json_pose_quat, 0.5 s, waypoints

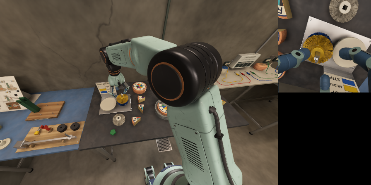R 479 267 186, 0 1 -100, 19 98 1, 53, tips 0 -34 146, 30 17 147, -30 18 147. Base. Camera 51 198 628, 67 -10 -73, -15 -99 0
{"arm": {"position": [0.479, 0.267, 0.186], "rotation": [0.002, 0.094, 0.996, 0.004], "gripper": 0.053, "thumb": [0.000, -0.034, 0.146], "index": [0.030, 0.017, 0.147], "middle": [-0.030, 0.018, 0.147]}, "base": [0.000, 0.000, 0.000]}

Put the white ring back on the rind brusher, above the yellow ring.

{"arm": {"position": [0.391, 0.290, 0.139], "rotation": [0.000, 0.094, 0.996, 0.003], "thumb": [0.000, -0.035, 0.146]}}
